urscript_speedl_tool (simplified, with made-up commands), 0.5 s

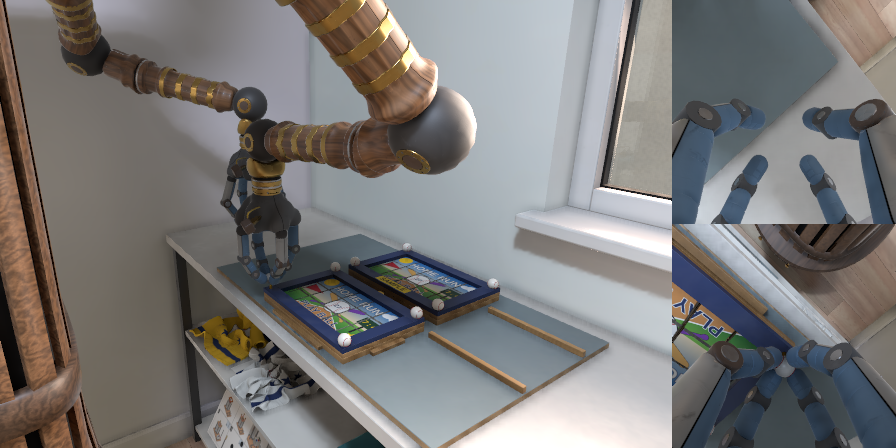R -138 413 937, -1 100 2, -55 -2 83, 16, tips 0 -16 178, 17 0 179, 0 19 178, -17 0 178. L -206 363 1179, -1 100 0, -82 0 -58, 60, tips 0 40 179, 40 0 179, 0 -40 179, -39 0 179. Base. Camera 488, 0 31 95, 100 0 0

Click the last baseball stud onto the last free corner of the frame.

right: speedl(in_tool([-0.001, -0.002, 0.012, 0.00, 0.00, 0.04]), a=5)
right: rq_move(254)
right: set_thumb([0.000, 0.000, 0.000])
right: set_index([0.000, 0.000, 0.000])
right: set_middle([0.000, 0.000, 0.000])
right: set_ring([0.000, 0.000, 0.000])
left: speedl(in_tool([0.000, 0.000, 0.000, 0.00, 0.00, 0.00]), a=5)
left: rq_move(177)
left: set_thumb([0.000, 0.000, 0.000])
left: set_index([0.000, 0.000, 0.000])
left: set_middle([0.000, 0.000, 0.000])
left: set_ring([0.000, 0.000, 0.000])
set_base([0.000, 0.000, 0.000])
